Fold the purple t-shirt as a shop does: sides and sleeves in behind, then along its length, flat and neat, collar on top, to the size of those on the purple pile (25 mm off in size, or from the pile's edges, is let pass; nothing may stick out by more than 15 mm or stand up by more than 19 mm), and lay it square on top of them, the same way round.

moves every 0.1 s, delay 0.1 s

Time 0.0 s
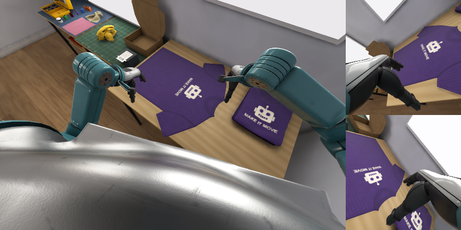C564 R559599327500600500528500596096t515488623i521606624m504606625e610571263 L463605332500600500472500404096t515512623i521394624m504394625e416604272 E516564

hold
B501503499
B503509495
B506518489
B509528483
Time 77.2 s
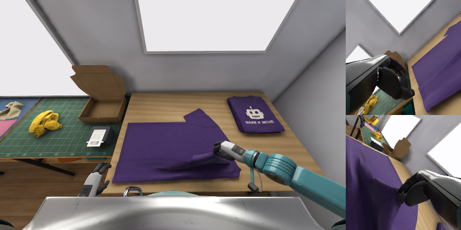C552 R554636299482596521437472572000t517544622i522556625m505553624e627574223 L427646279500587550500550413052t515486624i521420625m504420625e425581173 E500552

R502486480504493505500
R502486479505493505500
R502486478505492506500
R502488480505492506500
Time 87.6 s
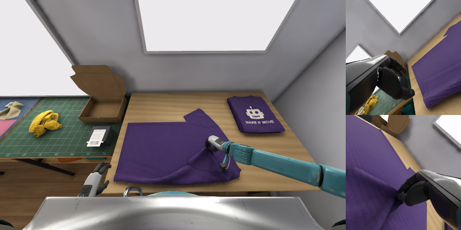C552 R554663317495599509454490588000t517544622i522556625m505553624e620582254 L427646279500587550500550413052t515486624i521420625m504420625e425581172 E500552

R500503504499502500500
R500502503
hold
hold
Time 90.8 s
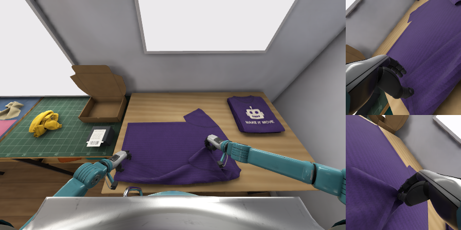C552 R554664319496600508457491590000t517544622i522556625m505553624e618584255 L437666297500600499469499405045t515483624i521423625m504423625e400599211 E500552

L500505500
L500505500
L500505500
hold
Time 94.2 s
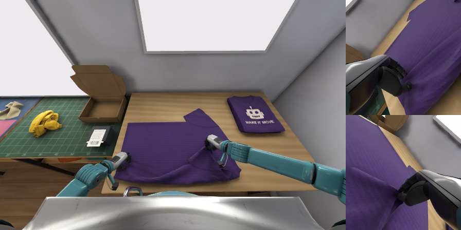C552 R554664319496600508457491590000t517544622i522556625m505553624e618584255 L437669296500600499469499405026t515472623i521432625m504431625e401600211 E500552

Lt500501501i500501501m500501501
Lt500499500m500502500
Lt500497500i500503500
L500500499t501493499i500504499
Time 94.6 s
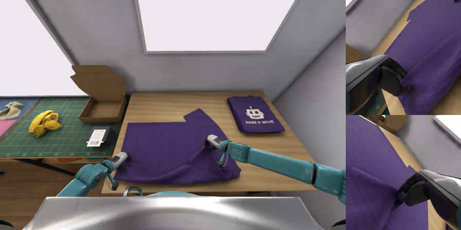C552 R554664319496600508457491590000t517544622i522556625m505553624e618584255 L437669296500600499469499405029t515475625i521431626m504431625e401600211 E500552

Lt501484496i500509497m500504498
Lt502479494i500513496m500507498
Lt501482494i500511497
Lt502484493i500511496m500507498
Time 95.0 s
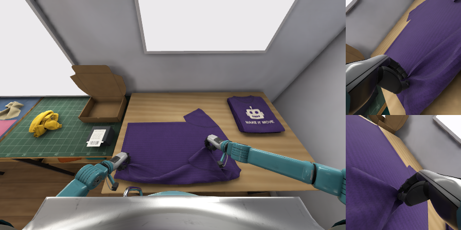C552 R554664319496600508457491590000t517544622i522556625m505553624e618584255 L437669296500600499469499405005t516458621i521442623m504436623e401600211 E500552

Lt502484493i499511496m500507498
Li499512496
L500500499t502481491i499515495m501506498
Lt503479489i500517493m501507498
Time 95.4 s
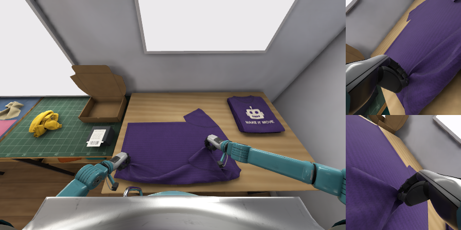C552 R554664319496600508457491590000t517544622i522556625m505553624e618584255 L437669296500600499469499405001t516457621i520442623m504440623e401600211 E500552

Lt502481491i500516494
Lt502479490i499517493m500507498
L499501499t502478489i498518493m500507498
Lt502474487i498520491m500509497
Lt503471484i499523490m500510496
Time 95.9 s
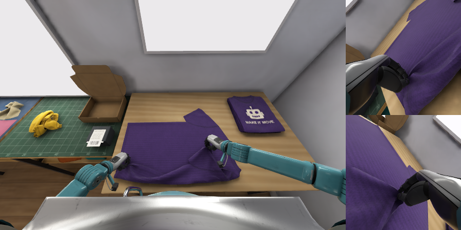C552 R554664319496600508457491590000t517544622i522556625m505553624e618584255 L436669296500600499469499405000t517457621i521442624m505442623e401599210 E500552

L500500499t504470483i499523489m500510495
Li500525488m500510495
Lt504469482
Lm501511495
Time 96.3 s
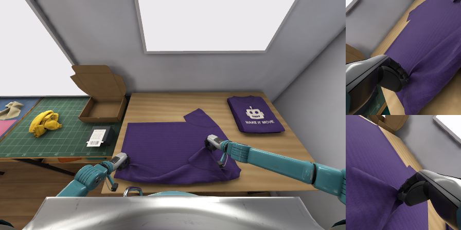C552 R554664319496600508457491590000t517544622i522556625m505553624e618584255 L436669296500600499469499405000t517457622i522442625m504443624e401599210 E500552

hold
hold
Lt503468482
hold
Li498525488
Li498526488
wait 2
R500499500 L499500499t504467481i499526487m500511495
R500498501499500499500 L499499499500499500500
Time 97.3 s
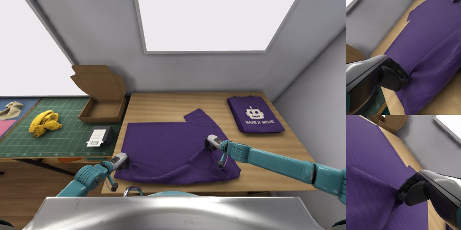C552 R554664319496600508457491590000t517544622i522556625m505553624e618584255 L436669296500600499469499405000t517457622i521442625m505444624e401599210 E500552

R500496501 L499496498500498500500
R500495501498500499500 L500494498500497500500i499527487m500511494
R501494502 L500492497501497500500
R500492503498500499500 L499492497501496500500
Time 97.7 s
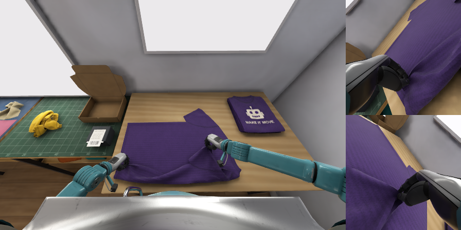C552 R554663319497600506457493590000t517544622i522556625m505553624e618583257 L436668295500600499472499404000t517457622i520442625m505444624e401599208 E500552

R500493503498500499500 L497492497501495500500t504466480m499512494
R500495505498500499500 L496493498500495500500
R500497505498501499500 L496495498500495500500
R500497506498501499500 L496496499500494500500
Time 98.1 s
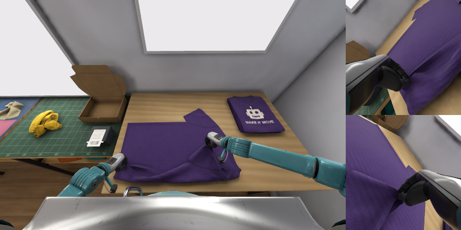C552 R554660321498600504457496590000t517544622i522556625m505553624e619581259 L435664294500600500478500403000t516457623i521442626m503445624e403599205 E500552

R501498507 L495497499500493500500i499527486
R501499508499501500500 L494498499500493500500
R500499509499502500500 L492498499500492500500
R500499510499503499500 L491498500500492500500
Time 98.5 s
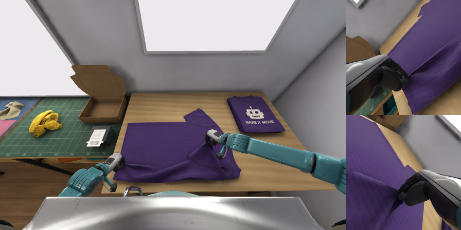C552 R554659324499600501458498591000t517544622i522556625m505553624e618580261 L433663293500600500487500401000t516457623i520442625m502446624e406599202 E500552

R500499510 L492499500500493500500
R500500508499502499500 L493500499500494500500
R500500505 L494500499500495501500
R500500503500501500500 L497500500
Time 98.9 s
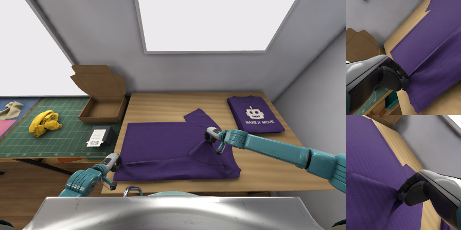C552 R554659327500600500461500592000t517544622i522556625m505553624e616581264 L430662293500600500497500400000t516457623i520442625m502446624e410600200 E500552

R500500502 L499500500500499500500
R500500501
hold
hold
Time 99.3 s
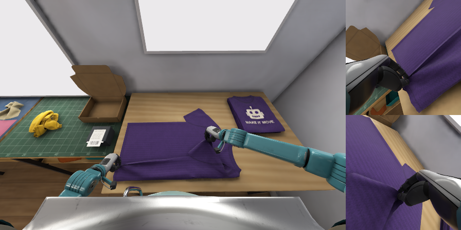C552 R554659328500600500462500592000t517544622i522556625m505553624e616581264 L429662293500600500500500400000t516457623i520442625m502446624e411600200 E500552

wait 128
Ri497473486
hold
hold
hold
hold
hold
hold
hold
hold
hold
hold
hold
hold
hold
hold
hold
hold
hold
hold
hold
hold
hold
hold
hold
hold
hold
hold
Rt503534480
hold
hold
hold
hold
hold
hold
hold
hold
hold
hold
hold
hold
hold
hold
hold
hold
hold
hold
hold
hold
hold
hold
hold
hold
hold
hold
hold
hold
hold
hold
hold
hold
hold
hold
hold
hold
hold
hold
hold
hold
hold
hold
hold
hold
hold
hold
hold
hold
hold
hold
R499501501 L500500501
R497503501500501500500
R495504502 L500501500
R495504502500501500500 L500502500
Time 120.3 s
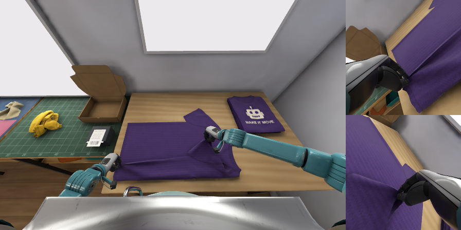C552 R554660329500600500463500593000t517544623i522556625m505552623e615582264 L429662293500600500500500400000t516457623i520442625m502446624e411600200 E500552

R495505502500501500500
R495505501500501500500 L500501501
R495505502500501500500
R495504502500501500500 L500501500
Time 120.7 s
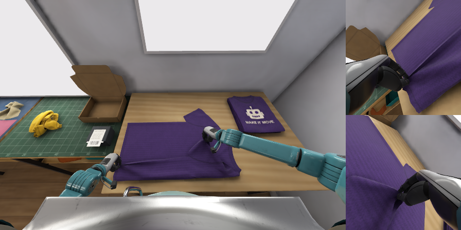C552 R551662329500600500464500593000t517544623i522556625m505552623e613584265 L429663293500600500500500400000t516457623i520442625m502446624e411600200 E500552

R495504502500501500500 L500502500
R496503501500501500500
R498502501
hold
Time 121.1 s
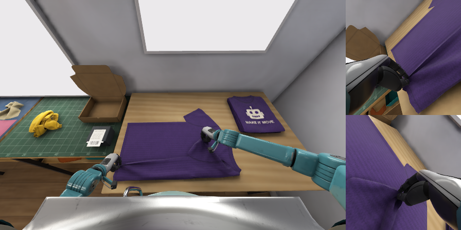C552 R550663330500600500465500594000t517543623i522556625m505552623e611586266 L429664293500600500500500400000t516457623i520442625m502446624e411600200 E500552

hold
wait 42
R500501500499500500500 L499500501
R501501500498500499500 L499501501499500500500
R503501500497500499500e500495506 L500502501497500500500
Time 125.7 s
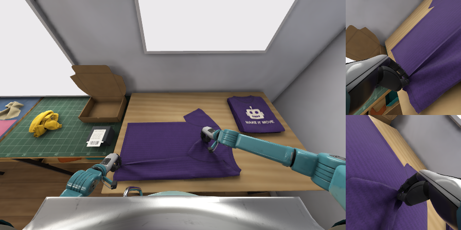C552 R550664330500600499465501594000t517543623i522556625m505552623e611586266 L429664293500600500500500400000t516457623i520442625m502446624e411600200 E500552

R505502500496500498500e500494507 L500502501495500500500
R507503500495500498500e500494507 L500503502494500500500
R506504499494500498500 L499503502493500500500
R507503500494501498500 L499503502493500500500
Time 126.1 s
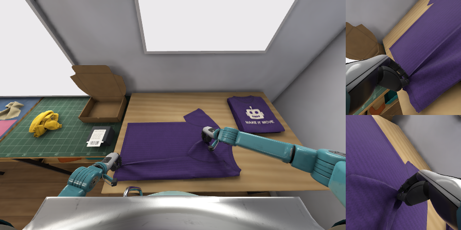C552 R552665330502600494465507593000t517543623i522556625m505552623e611584269 L429665294500600494500494400000t516457623i520442625m502446624e410602203 E500552

R507503500494500498500 L499503502494500500500
R507503500494500498500 L499503502494500500500
R507503500494500497500 L500503502494500500500
R506503500494500497500 L500503502494500500500
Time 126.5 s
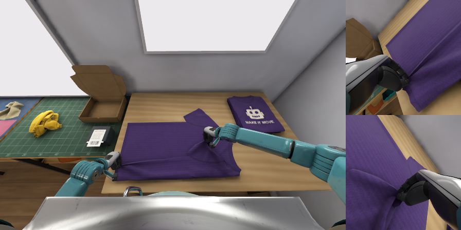C552 R555666329505599485466516593000t517543623i522556625m505552623e610582271 L428666294500599484500484401000t516457623i520443625m502446624e408603209 E500552

R506503500495500498500 L499503502495500500500t505465480
R504502500496500499500 L499502501496500500500
R503501500 L500501501497499500500
hold
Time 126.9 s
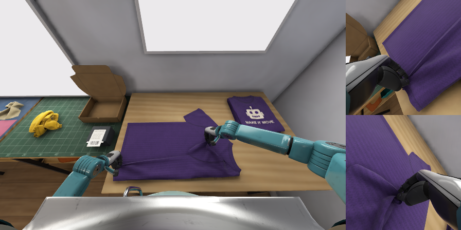C552 R557667329508597478466523591000t518543623i522556625m505552623e609581274 L428667294500597477500477403000t516457623i520442625m502446624e408604213 E500552

hold
L500500500
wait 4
R500500501t503532482i497474487 L500500501t505467481i499526487m502510495
R500499502t501520490i498483492m499496498 L500499502t502479490i500518492m502506497
R499499503t498500499i499497498m499504501 L500499502t500499499i500504498m502498500
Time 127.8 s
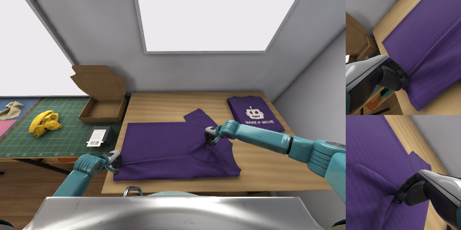C552 R557667329508597477466524591000t518543623i522556626m505552623e609581274 L428667295500597476501476403000t516457623i520442625m502446624e408605214 E500552

R499499503t498493502i499501500m499506502 L500499502t499507501i499499500m501497501
R499498502t497486502i499507500m500512502 L500499503t498513501i498493500m501492501
R499498502t498490502i500504500m500507502 L500499503t498510501i499496500m500496500
R499499503t499490500i500508500m500507500 L500499502t499510501i500493500m500493500
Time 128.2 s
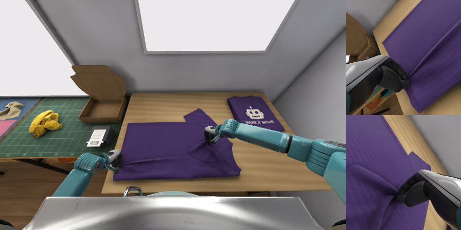C552 R557667330508597477466524591007t516537624i521558625m504559625e609581274 L428667296500597476501476403007t516463624i521441625m504441625e408605215 E500552

R499499503t500498500i500502500m500501500 L500498502t500503500i501498500m500498500
R499499502t501495500i500506500m500505500 L500498502t500506500i501493500m500493500
R500499502t501499500i500502500m500502500 L500499503t500501500i500498500m500498500
R500499502t500493500i500507500m500507500 L500499503t500506500i500493500m500493500
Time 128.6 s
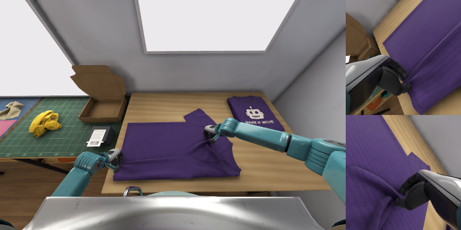C552 R557666331508597477466524591021t515529625i521564625m504565625e608581275 L428666297500597476501476403022t515472624i521435625m504435625e408605215 E500552

R499498503t500498500i500501500m500501500 L500499502t500502500i500498500m500498500
Rt500493500i500506500m500506500 L500499502t501507500i500493500m500493500
R499498502t500498500i500501500m500501500 L500498502t501502500i500498500m500498500
R499494502501500500500t500494500i500506500m500506500 L500493502502501500500t500506500i500495500m500495500
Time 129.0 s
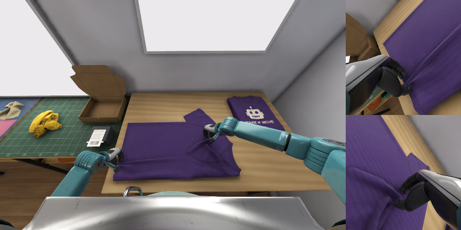C552 R556666332508597477466524591030t515524625i521569625m504569625e608581275 L428666298500597476501476403032t515476624i521429625m504430625e408606216 E500552

R499489503503500501500t500499500i500502500m500501500 L500488503504501500500t500502500i500498500m500498500
R499486502504500502500t500496500i500505500m500504500 L500487503505500500500t500504500i500497500m500497500
R499486502505500502500t500498500i500501500m500501500 L500486503505499500500m500498500
R500485501506500502500t500496500i500503500m500503500 L499485502505500500500t500503500i500498500m500498500
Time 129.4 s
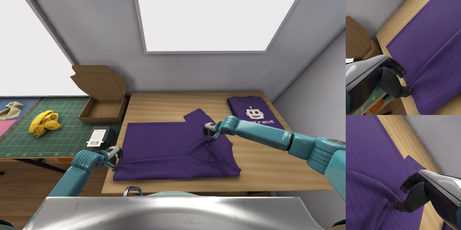C552 R556662333507598481466520592038t515520625i521574625m504574625e610580275 L428662299500598480500480402040t515481624i521425625m504425625e407605215 E500552

R500483500506500502500t500498500i500501500 L499483501506500500500i500498500m500498500
R500482499506500503500t500497500i500502500m500503500 L500482501507500500500t500502500
R500483499506500503500 L500484501507500500500
R501490499 L500490501
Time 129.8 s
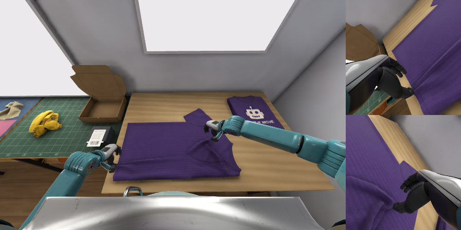C552 R556655334504599490466511593044t515517625i521576625m504577625e614578271 L428655300500599489500489401046t515483624i521423625m504423625e407603212 E500552

R500497499501500500500 L500496500502500500500
hold
hold
R501500498
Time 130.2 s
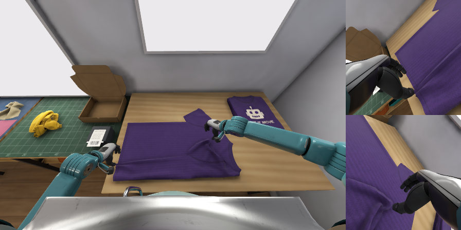C552 R556652334503600493466507594047t515516625i521577625m504578626e615577270 L428652300500600493500493400047t515484624i521423625m504423625e406603210 E500552

R502500496501501500500t501500500 L500501499t500499500
R504500492 L500501497
R505500488501502501500t500501500m500499500 L500500495
R507500484502503501500 L501500494501500500500i500501500m500501500
